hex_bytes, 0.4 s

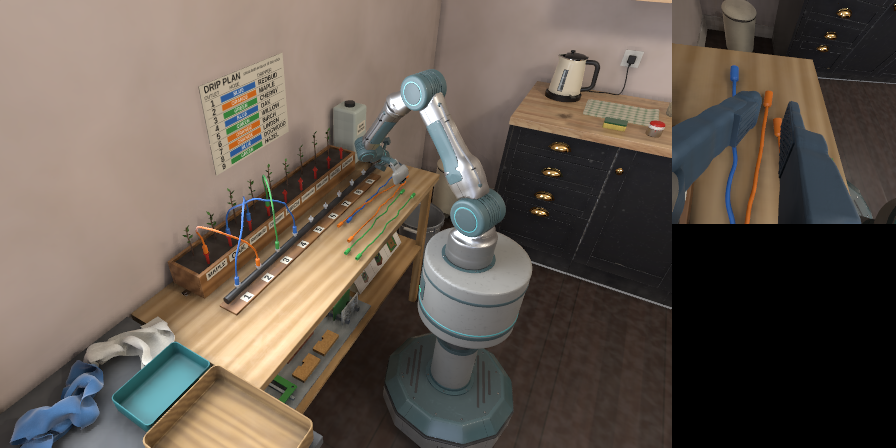R 257 911 1616, 62 61 50, 65 -3 -76, 24. Base. Camera 1001, -1 60 80, 100 1 0

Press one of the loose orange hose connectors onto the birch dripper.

86B757B148379C06D4BAC800800800
